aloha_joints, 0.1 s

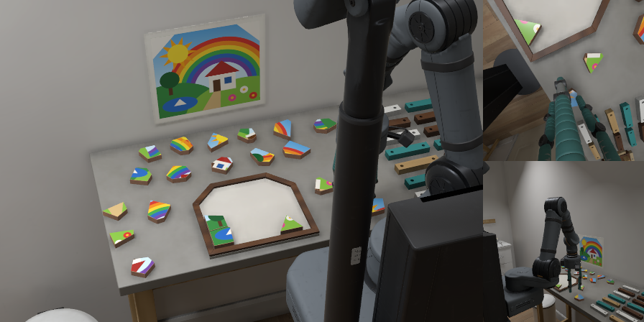R joints 59 -80 14 137 -8 33 -96, 372 -42 839, 0 0 -100, 95 32 0, 57. Torso joints 674. Base. Camera -728 488 1947, 74 -19 -64, -27 -96 -2
[1.028, -1.403, 0.248, 2.389, -0.141, 0.582, -1.673, 0.44, 0.674, 0.000, 0.000, 0.000]

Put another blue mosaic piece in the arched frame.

[1.097, -1.366, 0.291, 2.396, -0.144, 0.520, -1.809, 0.44, 0.673, 0.000, 0.000, 0.000]
